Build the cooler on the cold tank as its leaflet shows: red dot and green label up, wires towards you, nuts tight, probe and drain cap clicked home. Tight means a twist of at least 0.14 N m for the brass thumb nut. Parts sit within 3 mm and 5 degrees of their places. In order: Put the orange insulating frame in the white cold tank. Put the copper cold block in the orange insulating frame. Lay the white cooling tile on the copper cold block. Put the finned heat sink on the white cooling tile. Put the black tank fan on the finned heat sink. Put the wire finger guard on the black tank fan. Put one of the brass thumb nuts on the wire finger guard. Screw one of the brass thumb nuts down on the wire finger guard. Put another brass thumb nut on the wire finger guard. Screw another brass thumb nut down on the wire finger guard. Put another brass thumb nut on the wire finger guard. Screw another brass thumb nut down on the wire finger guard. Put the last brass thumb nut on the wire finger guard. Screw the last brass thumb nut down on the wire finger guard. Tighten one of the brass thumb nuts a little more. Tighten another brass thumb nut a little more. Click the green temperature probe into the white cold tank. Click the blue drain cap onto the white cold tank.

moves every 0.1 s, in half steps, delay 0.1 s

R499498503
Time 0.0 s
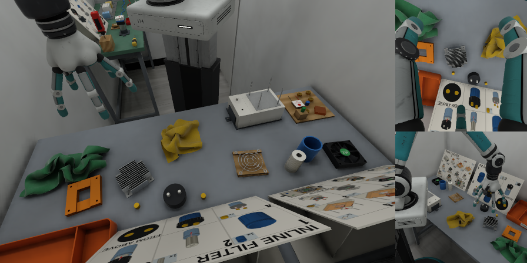C550 R435574344500600500591500458158t500410647i585472647m553573647r447573647l415472647e460445417

R488500489500524500500t500504500i496501500m498497500r502497500l504501500
R473502465500562500500t500507500i493502500m496494500r504494500l507502500
R464504450500590500500t500510500i491503500m494492500r506492500l509503500
R463504448500600500500t500506500i498501500m499498500r501498500l502501500
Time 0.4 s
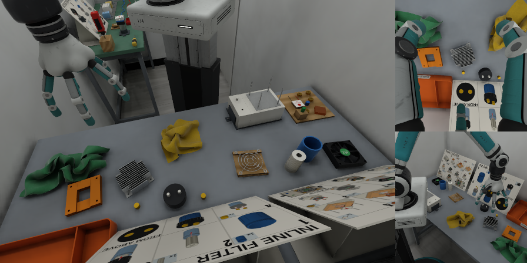C550 R430575338500600501568500426149t500417647i578474647m549567647r451567647l422474647e457447412

R465504451498602501500t500509502i486505503m491488503r509488503l514505503
R467504455498604501500t500496500i499500500m500499500r500499500l501500500
R469502458498604501500t500498499i498501499m499499499r501499499l502501499
R469502458497604499500t500500499m501502498r499502498
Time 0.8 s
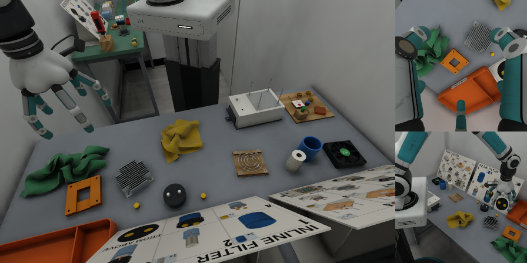C550 R423576327500600500498500400140t500419647i573476648m546562648r454562648l427476648e453453404

R470504460499604498500t500504500i499500500m499500500r501500500l501500500
R470506460500604500500t500518501i477507501m486480501r514480501l523507501
R470508460498602501500t500501500i500500499m500500499r500500499l500500499
R469510463498602501500t500497499i505499499m503504499r497504499l495499499
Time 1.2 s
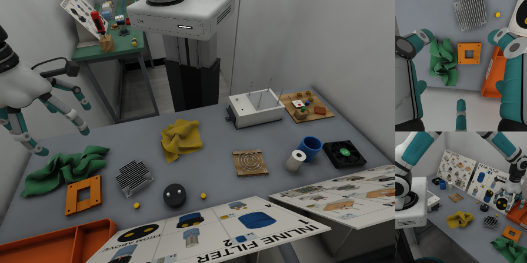C550 R417578318500600500429500429117t500431648i562480648m538553648r462553648l438480648e449459397

R470514464498604501500
R470520464500604500500
R473526465500602500500
R474530467498602501500
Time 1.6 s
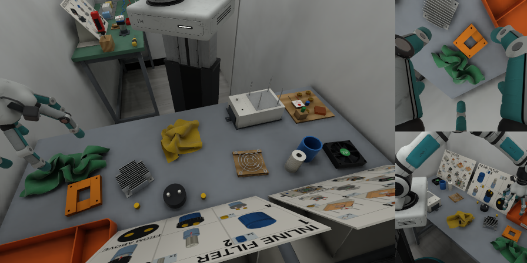C550 R411582310500600501400500498137t500423647i573477647m545562647r455562647l427477647e445467390

R476536473498604501500
R478542476498604501500
R480552479498604501500
R483560485498602501500
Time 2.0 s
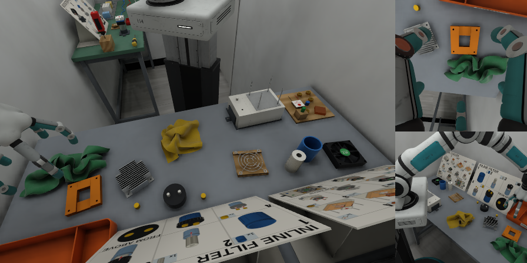C550 R406591304500600501426500568138t500423647i573477647m545562647r455562647l427477647e441476384

R486572492497584499500
R487588499497556499500
R490590504498530501500
R494582506
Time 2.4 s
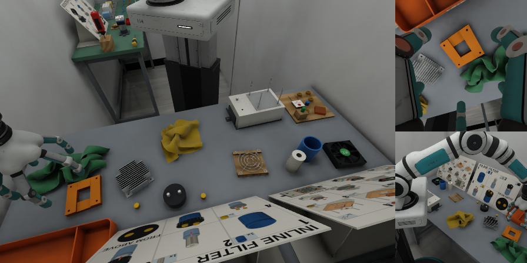C550 R403609303500600500464500593138t500423647i573477647m545562647r455562647l427477647e438487378

R498552504
R498522504
R499502503
hold
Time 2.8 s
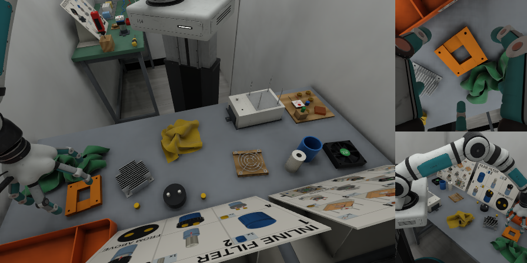C550 R403617303500600500464500593138t500423647i573477647m545562647r455562647l427477647e437491377

hold
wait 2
R499496506
hold
hold
